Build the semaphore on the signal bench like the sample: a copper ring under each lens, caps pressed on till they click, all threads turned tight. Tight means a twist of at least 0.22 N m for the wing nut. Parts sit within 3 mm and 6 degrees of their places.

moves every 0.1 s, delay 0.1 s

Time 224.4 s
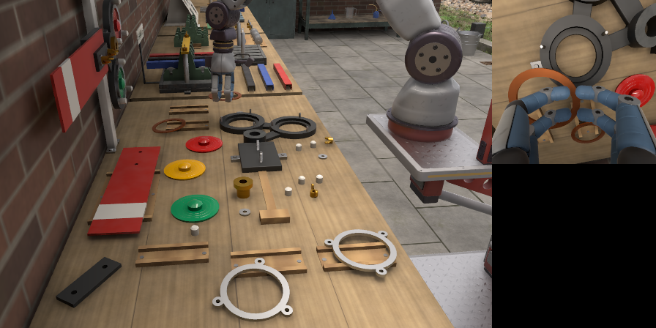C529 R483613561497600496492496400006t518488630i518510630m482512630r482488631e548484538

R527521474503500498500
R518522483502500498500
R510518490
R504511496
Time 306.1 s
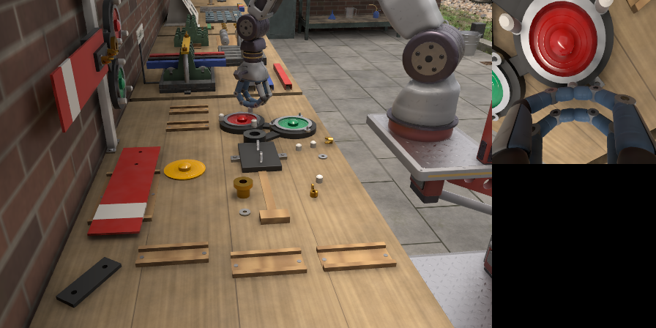C529 R502623579499600499418500557000t518494627i518506628m482505630r482495630e552486550

Ri500469476m500470472
hold
hold
R502507499t500518489i500472479m500472475r500528475
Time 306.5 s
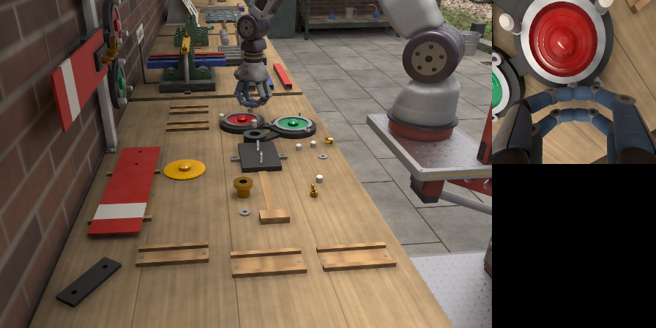C529 R502623579498600499417499556000t518494627i518506628m482505630r482495630e552486550

R502498499t500508496i500485491m500485488r500514488
R502491497t500495501i500503500m500503498r500496498
R501484494t500497502i500503502m500504501r500496501
R499477483t500494502i500507502m500507502r500494501
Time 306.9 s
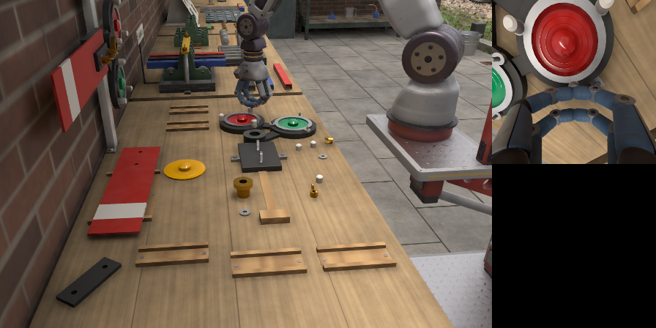C529 R502621579500600499418500557000t518492628i518506628m482506629r482493629e553484548

R498475471t500493502i500509502m500509502r500492502
R497480459t500491501i500511501m500510501r500490501
R497488453t500489501i500511500m500511500r500489500
R497494448t500489500i500511500m500511500r500488500
